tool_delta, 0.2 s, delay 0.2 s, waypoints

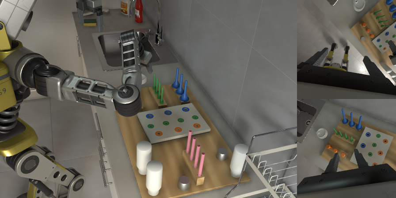R 2 695 1187, 29 86 42, 82 0 -57, 47. L -238 553 1311, 0 100 0, 77 0 -64, 110. Base. Camera 949, 1 58 81, 100 -2 0

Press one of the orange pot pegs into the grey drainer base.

R479464537500499499500 L500500500 B500500500
